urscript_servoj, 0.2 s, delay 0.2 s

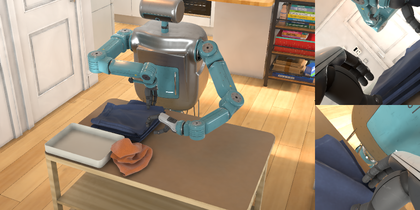R joints 99 4 -90 98 113 -92 -93, 340 23 873, 17 2 -99, -98 -13 -17, 45, tips 15 17 125, 21 77 125, 4 76 125. L joints 58 40 -47 73 141 -70 -89, 539 133 875, 0 -75 -67, 0 67 -75, 30, tips 15 -24 124, 21 -69 125, 4 -69 126. Torso joints 207. Base. Camera 1949 810 1829, -80 -37 -47, -42 91 0
servoj([1.7244, 0.0654, -1.5720, 1.7173, 1.9767, -1.6032, -1.6160]) # right
rq_move(136) # right
set_thumb([0.015, 0.017, 0.125]) # right
set_index([0.021, 0.077, 0.125]) # right
set_middle([0.004, 0.076, 0.125]) # right
servoj([1.0071, 0.7044, -0.8147, 1.2736, 2.4632, -1.2240, -1.5532]) # left
rq_move(176) # left
set_thumb([0.015, -0.024, 0.124]) # left
set_index([0.021, -0.069, 0.125]) # left
set_middle([0.004, -0.069, 0.126]) # left
set_torso([0.207])
set_base([0.000, 0.000, 0.0000])

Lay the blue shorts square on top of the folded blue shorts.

servoj([1.6972, 0.0693, -1.5926, 1.7181, 1.9459, -1.5855, -1.6229]) # right
rq_move(135) # right
set_thumb([0.015, 0.016, 0.124]) # right
rq_move(175) # left
